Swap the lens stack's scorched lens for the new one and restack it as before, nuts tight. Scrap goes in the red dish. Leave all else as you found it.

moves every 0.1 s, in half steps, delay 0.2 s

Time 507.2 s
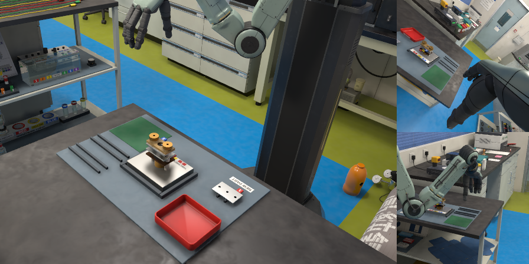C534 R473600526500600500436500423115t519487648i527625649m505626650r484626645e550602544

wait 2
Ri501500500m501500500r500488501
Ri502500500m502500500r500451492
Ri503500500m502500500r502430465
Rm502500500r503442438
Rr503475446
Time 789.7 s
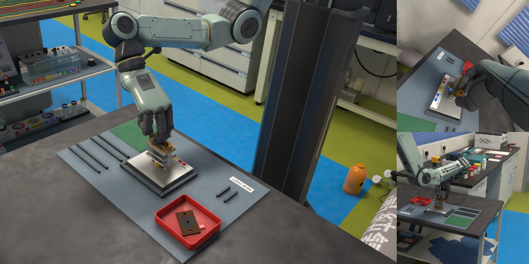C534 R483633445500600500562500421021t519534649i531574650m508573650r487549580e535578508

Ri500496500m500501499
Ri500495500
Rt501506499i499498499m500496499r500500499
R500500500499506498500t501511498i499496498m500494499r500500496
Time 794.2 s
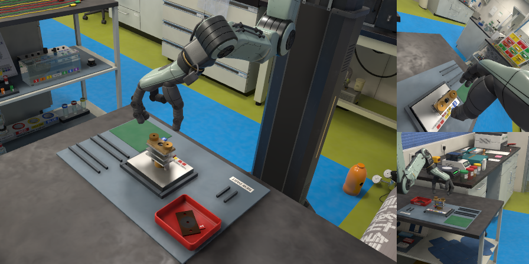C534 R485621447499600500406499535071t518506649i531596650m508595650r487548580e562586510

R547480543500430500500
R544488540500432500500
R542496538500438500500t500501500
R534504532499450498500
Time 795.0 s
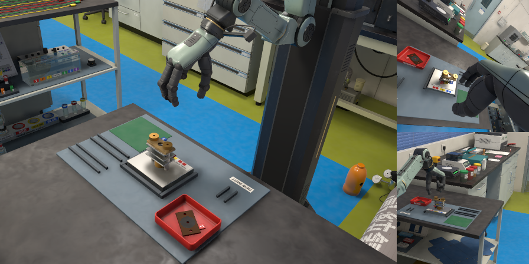C534 R502614464500600500414500449060t519516649i531596650m508595650r487548580e583588538

hold
hold
hold
hold
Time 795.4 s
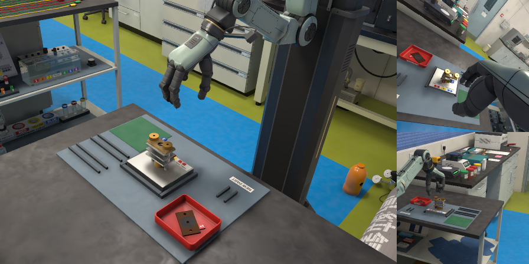C534 R503615464500600500415500447060t519516649i531596650m508595650r487548580e584588539

hold
hold
hold
hold
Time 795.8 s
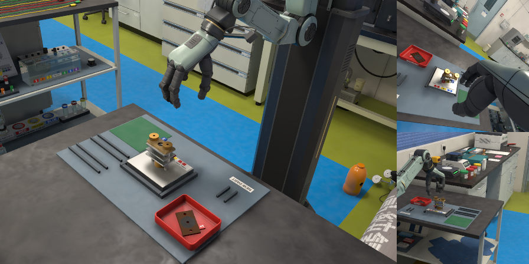C534 R503615464500600500415500447060t519516649i531596650m508595650r487548580e584588539

hold
hold
hold
hold
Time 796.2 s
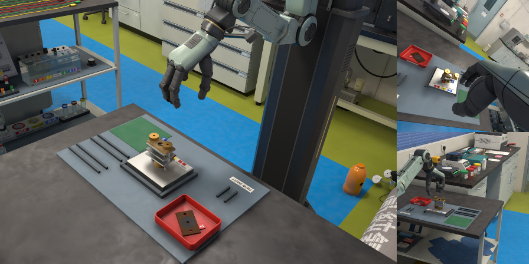C534 R503615464500600500415500447060t519516649i531596650m508595650r487548580e584588539

done
